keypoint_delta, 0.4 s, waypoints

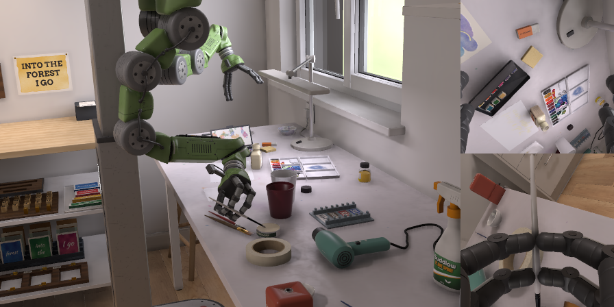R -17 570 1440, -2 40 -92, -64 70 32, 0, tips 19 -9 130, 18 7 130, -18 8 131, -18 -10 130. L 36 412 2393, 40 87 -31, 84 -48 -25, 126, tips 18 74 147, 18 -74 147, -18 -74 147, -18 74 147. Base. Camera 649, -1 27 96, 100 5 0

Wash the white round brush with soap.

R511499503t500519485i500471475m500471475r500529476 L499500500 B500500500
